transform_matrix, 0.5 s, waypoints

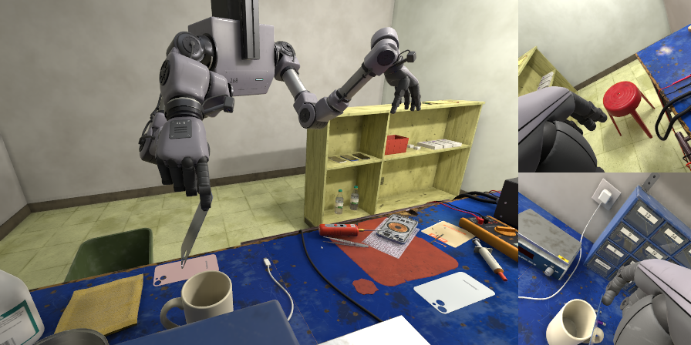R 532 -467 217, 1 -1 -100, 86 -50 1, 37, tips 15 12 113, 24 82 114, 5 45 63, -12 42 55, -28 40 51. L 552 285 302, 7 -1 -100, -20 -98 -1, 96, tips 15 12 123, 26 -105 124, 5 -106 125, -16 -106 122, -40 -102 103. Base. Camera 896 -641 406, -72 60 -34, 65 76 -3
right matrix: 0.503 0.864 0.006 0.532 0.864 -0.503 -0.009 -0.467 -0.005 0.010 -1.000 0.217; gripper: 0.037; thumb: 0.015 0.012 0.113; index: 0.024 0.082 0.114; middle: 0.005 0.045 0.063; ring: -0.012 0.042 0.055; little: -0.028 0.040 0.051
left matrix: 0.977 -0.199 0.072 0.552 -0.199 -0.980 -0.009 0.285 0.072 -0.006 -0.997 0.302; gripper: 0.096; thumb: 0.015 0.012 0.123; index: 0.026 -0.105 0.124; middle: 0.005 -0.106 0.125; ring: -0.016 -0.106 0.122; little: -0.040 -0.102 0.103
base: 0.000 0.000 0.000

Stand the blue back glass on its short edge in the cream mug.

right matrix: 0.473 0.866 0.163 0.564 0.804 -0.500 0.321 -0.493 0.359 -0.021 -0.933 0.238; gripper: 0.021; thumb: 0.015 0.019 0.112; index: 0.023 0.074 0.113; little: -0.027 0.040 0.051
left matrix: 0.977 -0.199 0.072 0.552 -0.199 -0.980 -0.008 0.285 0.072 -0.006 -0.997 0.302
